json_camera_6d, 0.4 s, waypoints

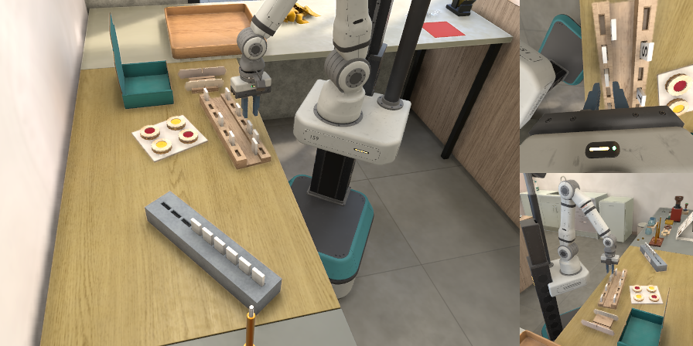R -30 -187 1261, -4 74 68, -92 24 -31, 23. Base. Camera 1612, 4 -73 -68
{"arm": {"position": [-0.030, -0.187, 1.261], "rotation": [0.387, 0.634, -0.669, -0.921, 0.238, -0.307], "gripper": 0.023}, "base": [0.000, 0.000, 0.000]}

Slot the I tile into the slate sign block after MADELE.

{"arm": {"position": [-0.033, -0.152, 1.291], "rotation": [0.387, 0.636, -0.667, -0.921, 0.239, -0.307], "gripper": 0.023}, "base": [0.000, 0.000, 0.000]}
